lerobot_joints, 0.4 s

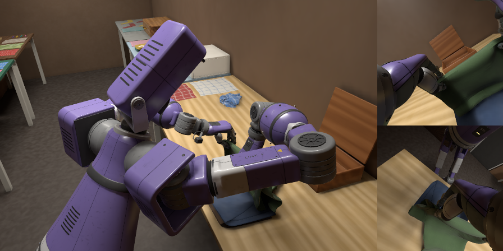R joints 136 48 -106 110 111 -85 -98, 445 -182 172, 38 -17 -91, -83 37 -41, 2, tips 14 32 125, 21 49 125, 3 49 126, -12 48 122. L joints 115 40 -99 128 17 -64 84, 525 2 171, 40 -18 -90, -82 36 -43, 3, tips 17 -35 124, 24 -54 126, 5 -52 127, -12 -48 122. Torso joints 385. Base. Camera -264 -613 820, 59 64 -49, 71 -70 -5
{"right_j1.pos": 135.9, "right_j2.pos": 48.4, "right_j3.pos": -105.5, "right_j4.pos": 110.2, "right_j5.pos": 111.3, "right_j6.pos": -85.0, "right_j7.pos": -97.6, "right_grip.pos": 2, "right_thumb_x.pos": 14.4, "right_thumb_y.pos": 31.7, "right_thumb_z.pos": 124.8, "right_index_x.pos": 21.0, "right_index_y.pos": 49.0, "right_index_z.pos": 125.2, "right_middle_x.pos": 2.7, "right_middle_y.pos": 49.0, "right_middle_z.pos": 125.9, "right_ring_x.pos": -12.5, "right_ring_y.pos": 48.4, "right_ring_z.pos": 122.3, "left_j1.pos": 115.1, "left_j2.pos": 40.2, "left_j3.pos": -98.6, "left_j4.pos": 127.6, "left_j5.pos": 17.0, "left_j6.pos": -64.0, "left_j7.pos": 84.4, "left_grip.pos": 3, "left_thumb_x.pos": 16.7, "left_thumb_y.pos": -34.7, "left_thumb_z.pos": 124.5, "left_index_x.pos": 23.6, "left_index_y.pos": -54.2, "left_index_z.pos": 126.1, "left_middle_x.pos": 4.5, "left_middle_y.pos": -51.7, "left_middle_z.pos": 126.5, "left_ring_x.pos": -12.5, "left_ring_y.pos": -48.3, "left_ring_z.pos": 122.5, "t1.pos": 384.8, "forward.pos": 0.0, "left.pos": 0.0, "turn_left.pos": 0.0}

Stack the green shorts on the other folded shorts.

{"right_j1.pos": 135.4, "right_j2.pos": 48.6, "right_j3.pos": -105.6, "right_j4.pos": 111.6, "right_j5.pos": 110.8, "right_j6.pos": -84.2, "right_j7.pos": -96.6, "right_grip.pos": 0, "right_thumb_x.pos": 18.6, "right_thumb_y.pos": 67.9, "right_thumb_z.pos": 108.7, "right_index_x.pos": 18.7, "right_index_y.pos": 28.7, "right_index_z.pos": 114.7, "right_middle_x.pos": 4.8, "right_middle_y.pos": 39.0, "right_middle_z.pos": 120.2, "right_ring_x.pos": -12.6, "right_ring_y.pos": 46.5, "right_ring_z.pos": 122.1, "left_j1.pos": 114.1, "left_j2.pos": 40.7, "left_j3.pos": -98.8, "left_j4.pos": 128.5, "left_j5.pos": 15.6, "left_j6.pos": -64.5, "left_j7.pos": 84.9, "left_grip.pos": 0, "left_thumb_x.pos": 19.4, "left_thumb_y.pos": -68.0, "left_thumb_z.pos": 108.4, "left_index_x.pos": 18.9, "left_index_y.pos": -33.4, "left_index_z.pos": 116.2, "left_middle_x.pos": 4.9, "left_middle_y.pos": -39.5, "left_middle_z.pos": 120.2, "left_ring_x.pos": -12.1, "left_ring_y.pos": -46.6, "left_ring_z.pos": 121.7, "t1.pos": 384.9, "forward.pos": 0.1, "left.pos": 0.1, "turn_left.pos": 0.0}
